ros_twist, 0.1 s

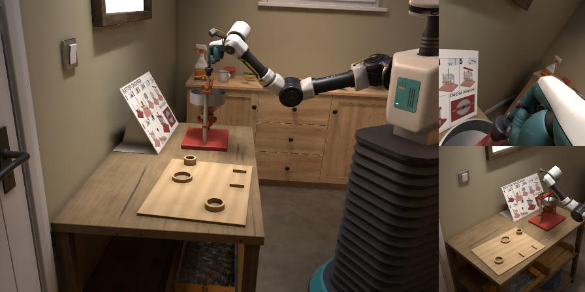R 521 -647 346, 16 -33 -93, -5 -94 32, 0, tips 21 44 80, 18 46 124, 6 44 75, -10 40 66, -22 38 60. Base. Camera 1233 802 595, -44 -82 -36, -89 46 5

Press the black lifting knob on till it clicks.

twist: {linear: {x: 0.000, y: -0.005, z: -0.017}, angular: {x: 0.00, y: 0.00, z: 0.00}}
gripper: {position: 0.000}
thumb: {thumb_x: 0.000, thumb_y: 0.000, thumb_z: 0.000}
index: {index_x: 0.000, index_y: 0.000, index_z: 0.000}
middle: {middle_x: 0.000, middle_y: 0.000, middle_z: 0.000}
ring: {ring_x: 0.000, ring_y: 0.000, ring_z: 0.000}
little: {little_x: 0.000, little_y: 0.000, little_z: 0.000}
cmd_vel: {linear: {x: 0.000, y: 0.000}, angular: {z: 0.00}}
